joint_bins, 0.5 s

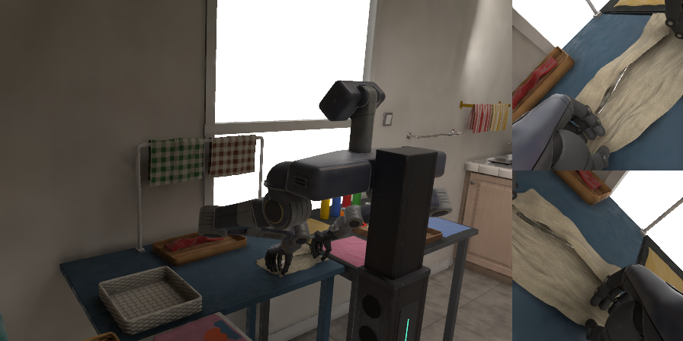R joints 91 71 -126 120 23 -40 49, 387 -258 13, 6 1 -100, 98 18 6, 20, tips 15 32 122, 21 65 124, 4 68 124, -13 67 122, -27 68 109. L joints 8 66 -112 106 20 -84 103, 375 -45 13, 6 0 -100, -98 17 -6, 15, tips 16 -36 121, 21 -64 124, 4 -68 124, -12 -66 121, -28 -68 109. Torso joints 564. Base. Camera -689 894 706, 78 -59 -22, -59 -80 4

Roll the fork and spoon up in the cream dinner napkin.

131 124 127 128 121 129 128 32 129 139 126 128 122 127 128 126 127 128 124 128 128 125 128 128 128 126 128 124 128 129 13 128 125 128 128 130 128 128 132 128 128 131 128 128 132 128 128 128 128 128
